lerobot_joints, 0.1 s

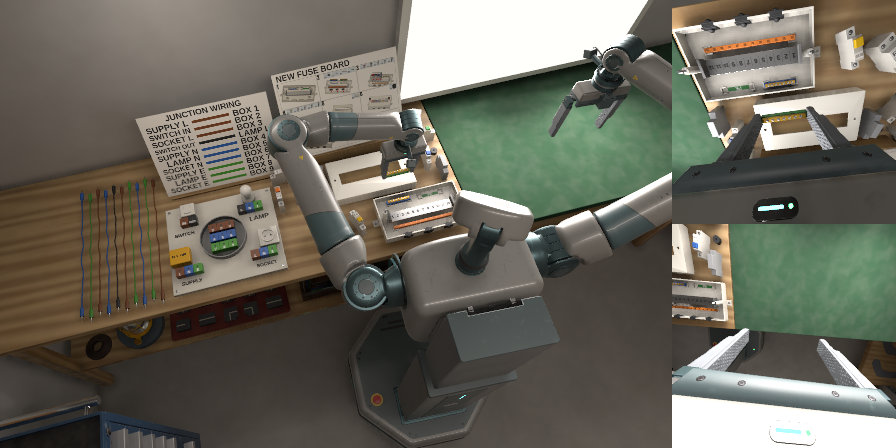R joints -4 120 25 112 -54 96 -148, 416 -452 350, 0 0 -100, 0 -100 0, 128. L joints 107 20 -100 116 -83 81 -82, 511 24 140, 10 1 -99, -7 100 0, 83. Torso joints 617. Base. Camera -303 347 1408, 46 -6 -88, -19 -98 -3
{"right_j1.pos": -3.8, "right_j2.pos": 120.4, "right_j3.pos": 25.4, "right_j4.pos": 111.7, "right_j5.pos": -54.2, "right_j6.pos": 95.7, "right_j7.pos": -148.4, "right_grip.pos": 100, "left_j1.pos": 107.3, "left_j2.pos": 20.2, "left_j3.pos": -99.6, "left_j4.pos": 115.6, "left_j5.pos": -82.8, "left_j6.pos": 81.0, "left_j7.pos": -81.9, "left_grip.pos": 65, "t1.pos": 617.0, "forward.pos": 0.0, "left.pos": 0.0, "turn_left.pos": 0.0}

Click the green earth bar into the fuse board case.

{"right_j1.pos": -3.8, "right_j2.pos": 120.4, "right_j3.pos": 25.4, "right_j4.pos": 111.7, "right_j5.pos": -54.1, "right_j6.pos": 95.7, "right_j7.pos": -148.5, "right_grip.pos": 100, "left_j1.pos": 104.3, "left_j2.pos": 9.4, "left_j3.pos": -100.9, "left_j4.pos": 112.7, "left_j5.pos": -87.0, "left_j6.pos": 78.6, "left_j7.pos": -74.0, "left_grip.pos": 58, "t1.pos": 616.6, "forward.pos": 0.0, "left.pos": 0.1, "turn_left.pos": 0.0}
